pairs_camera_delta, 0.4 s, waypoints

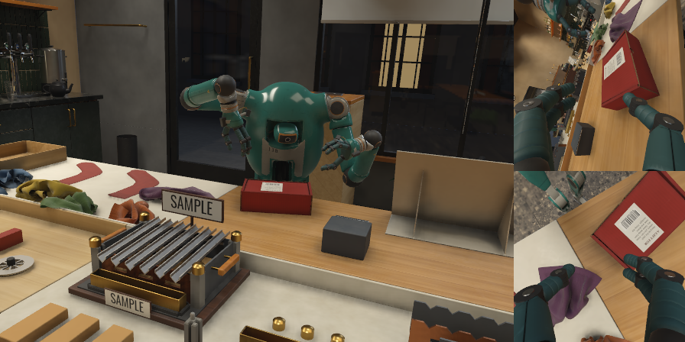R -71 -80 1515, 15 89 42, 66 23 -72, 70, tips 0 -45 145, 12 43 147, -12 43 147. L 257 -44 1562, -86 35 -38, -1 73 68, 69, tips 0 43 146, 12 -43 147, -12 -43 147. Base. Camera 530, 4 -96 -26

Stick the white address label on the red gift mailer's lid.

R: position x=+0 y=+0 z=+0 grip=-1 thumb thumb_x=+0 thumb_y=+0 thumb_z=+0 index index_x=+0 index_y=+0 index_z=+0 | L: position x=+1 y=+0 z=+1 grip=+1 thumb thumb_x=+0 thumb_y=+0 thumb_z=+0 index index_x=+0 index_y=+0 index_z=+0 middle middle_x=+0 middle_y=+0 middle_z=+0 | base forward=+0 left=+0 turn_left=+0.0
